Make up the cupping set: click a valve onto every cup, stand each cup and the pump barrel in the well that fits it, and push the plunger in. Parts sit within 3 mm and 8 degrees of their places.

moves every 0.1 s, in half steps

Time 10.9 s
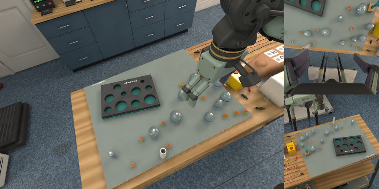C555 R535586306500600500588500548120e617561296

hold
B502503496
B508510486
B516519472
B523527460
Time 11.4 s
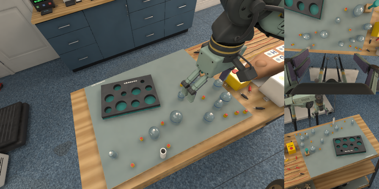C555 R536586311500600500590500543120e617561296

B528532453
B529533451
B528532451
B524528457
B518521468
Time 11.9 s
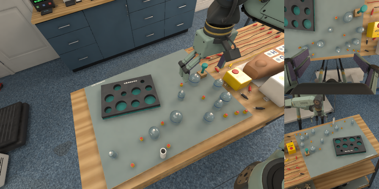C555 R538586327500600500596500526120e615561298

B511513481
hold
hold
hold
hold
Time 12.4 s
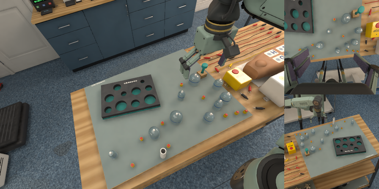C555 R538586329500600500597500525120e615561299

hold
hold
R492510488500502500460
R485522476500506500460
R475534461500516500460e502512511
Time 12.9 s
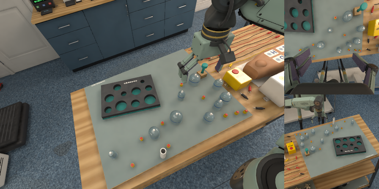C555 R536589326500600500598500521111e615561298

R469542451500528500460e500516514
R469544451500534500460e496518519
R471538455500536500460e495512515
R474536460498536501460e494508513
R475534461498536501460e493508514
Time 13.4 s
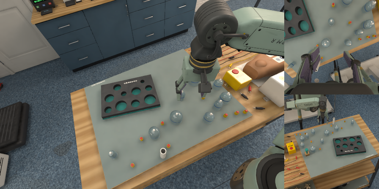C555 R528600314500600500599500489067e614564302

R476532463498536501460e490510518
R477530465498536501500e489512519
R477532465500536500500e487512520
R477532465500536500500e484510520
R477532465498536501500e482510521
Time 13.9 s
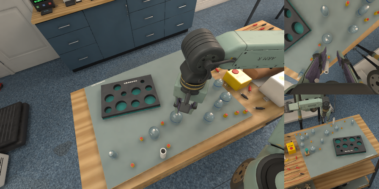C555 R522608304500600500590500457031e610566307

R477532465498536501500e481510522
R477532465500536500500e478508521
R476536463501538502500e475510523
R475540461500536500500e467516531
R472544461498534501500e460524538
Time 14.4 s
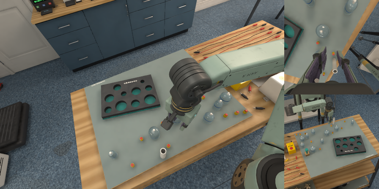C555 R515618294501600500571500429031e603569314

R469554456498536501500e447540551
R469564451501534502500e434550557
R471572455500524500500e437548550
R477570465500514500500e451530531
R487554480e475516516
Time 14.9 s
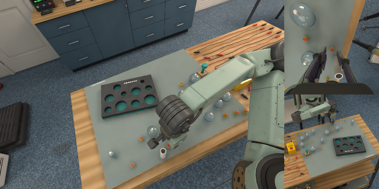C555 R508636283501600500553500415031e588579326

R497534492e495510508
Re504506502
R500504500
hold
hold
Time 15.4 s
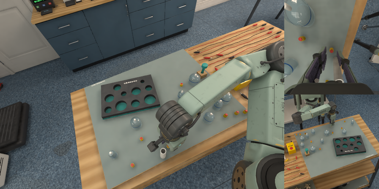C555 R508639283500600500553500415031e587580327

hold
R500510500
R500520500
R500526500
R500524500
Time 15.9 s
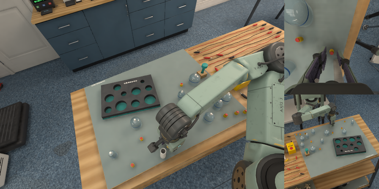C555 R508643283500600500553500415031e586581327

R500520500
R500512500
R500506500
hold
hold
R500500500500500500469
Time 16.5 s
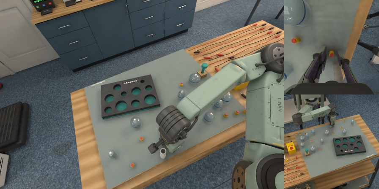C555 R508646283500600500553500415031e586582328

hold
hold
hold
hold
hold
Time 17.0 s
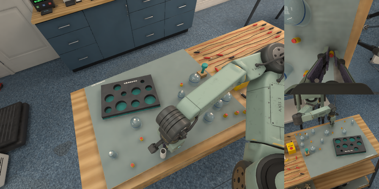C555 R508646283500600500553500415013e586582328

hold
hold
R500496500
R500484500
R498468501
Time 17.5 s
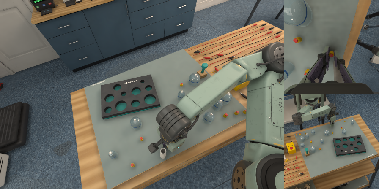C555 R508643283500600500553500415013e586582327

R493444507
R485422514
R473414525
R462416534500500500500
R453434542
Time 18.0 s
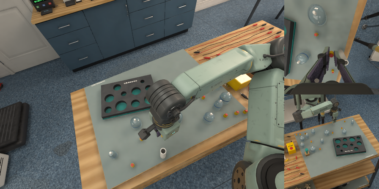C555 R501623289500600500553500415012e584575325

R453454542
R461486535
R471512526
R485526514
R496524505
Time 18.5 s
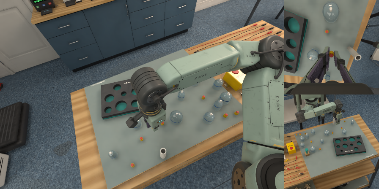C555 R494623296500600500553500415012e578574326

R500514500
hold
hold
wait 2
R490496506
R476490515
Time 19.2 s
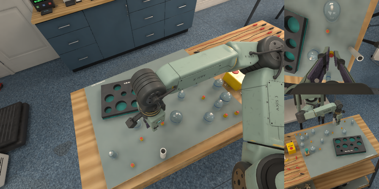C555 R492623297500600500553500415012e577575327

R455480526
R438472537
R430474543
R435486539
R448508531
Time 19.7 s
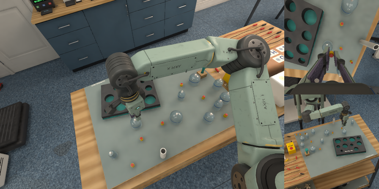C555 R476618306501600500553499415012e564573327

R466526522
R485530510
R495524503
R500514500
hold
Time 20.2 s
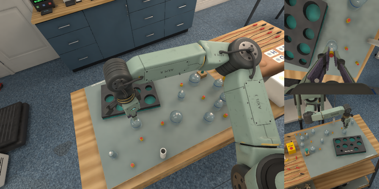C555 R473624308500600500553500415012e561575328

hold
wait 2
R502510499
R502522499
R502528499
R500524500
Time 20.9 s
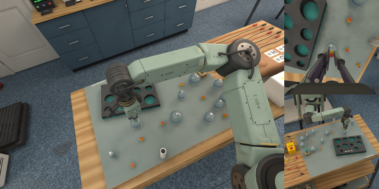C555 R474628308500600500553500415012e561577329

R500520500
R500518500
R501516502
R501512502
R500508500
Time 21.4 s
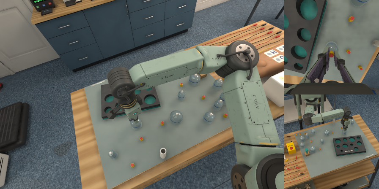C555 R474632308500600500553500415012e561579330

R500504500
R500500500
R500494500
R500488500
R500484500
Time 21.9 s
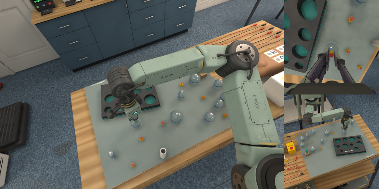C555 R474630308500600500553500415012e561578330

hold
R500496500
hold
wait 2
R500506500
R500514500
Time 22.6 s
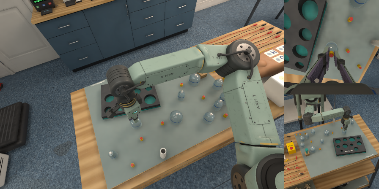C555 R474630308500600500553500415012e561578329

R500514500
R500510500500500500518
hold
hold
hold
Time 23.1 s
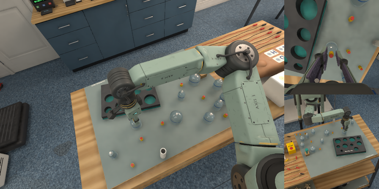C555 R474632308500600500553500415029e561579330

hold
hold
R500498500
R500486500
R502472499
R503454491
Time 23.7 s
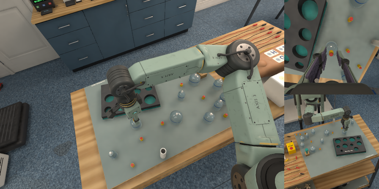C555 R474629308500600500553500415031e561578329

R506446480
R512464459
R519494445e501494497
R519528438e493532514
R520554442e489546519
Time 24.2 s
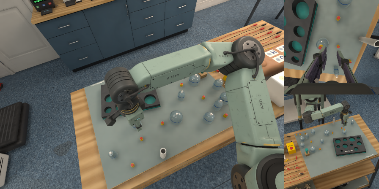C555 R477624297500600501553501415031e561576329

R513568458
R506564480
R502550492
R501532497
R500514500
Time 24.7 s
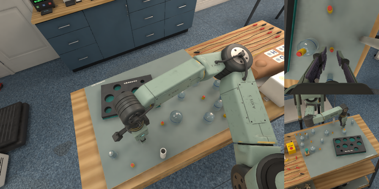C555 R479638291500600500553500415031e560583331

hold
hold
hold
hold
R500510500
R502522499
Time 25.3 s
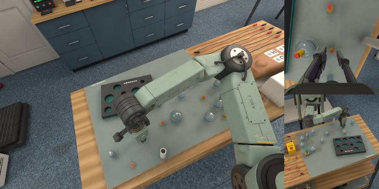C555 R479640291500600500553500415031e560584332

R502526499
R500524500
R500520500
R500514500
hold
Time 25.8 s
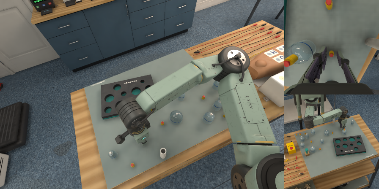C555 R479646291500600500553500415031e560586332

hold
R500500500500500500469
hold
hold
hold
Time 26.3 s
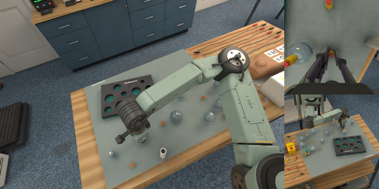C555 R479646291500600500553500415015e560586332

hold
hold
hold
hold
R498498501
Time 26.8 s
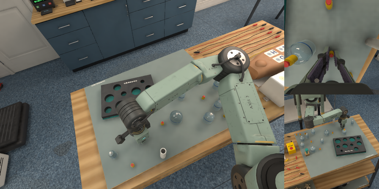C555 R479646291500600500553500415013e560586332

R497486499
R493472497
R478452488
R460436476
R446430468
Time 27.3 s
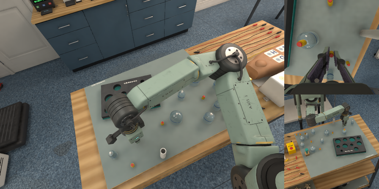C555 R473634288500600500553500415013e555581330

R437432465
R433436462
R432442461
R435454461
R442470466e433502477
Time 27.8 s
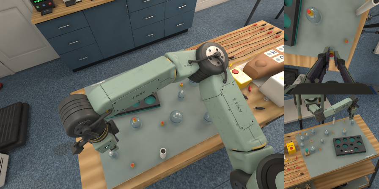C555 R456619277500600500553500415012e535572322

R455496474e441528490
R470522483e461532499
R486530493
R496524498
R500514500
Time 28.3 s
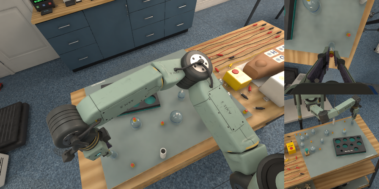C555 R450624274500600500553500415012e526578321

hold
hold
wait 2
R500510500
R500522500
R500526500
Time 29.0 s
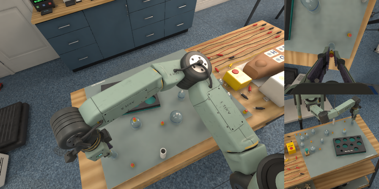C555 R450627274500600500553500415012e526579322

R500524500
R500520500
R500518500
R500514500
R500512500
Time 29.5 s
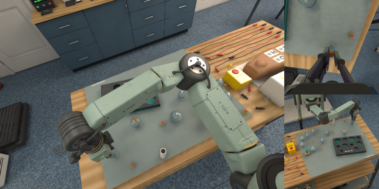C555 R450632274500600500553500415012e526581323

R501508502
R500504500
R500498500
R500492500
R500486500
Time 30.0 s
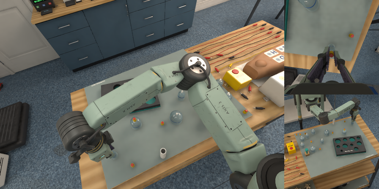C555 R450631274500600500553500415012e526581323

R500486500
R500490500
hold
hold
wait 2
R500508500
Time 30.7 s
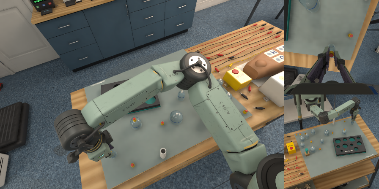C555 R450629274500600500553500415012e526580322

R500516500
R500516500
R500508500500500500518
R500504500
hold
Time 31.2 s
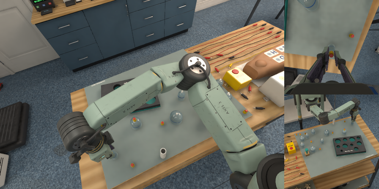C555 R450632274500600500553500415019e526581323

hold
hold
hold
R500498500
R500486500
R503470501
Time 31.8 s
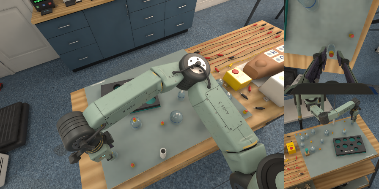C555 R450631274500600500553500415031e526581323

R511454495
R526446488
R545464478
R563494472
R569528467
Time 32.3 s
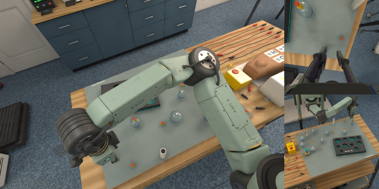C555 R460622270500600501553501415031e532576323

R566550469
R545564478
R526568488
R511552495
R503534498
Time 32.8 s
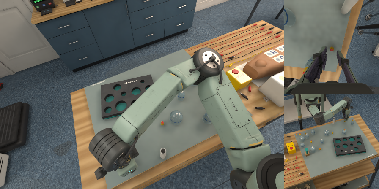C555 R470637265500600500553500415031e536581327

R500514500
hold
R500500500
hold
hold
R500510500
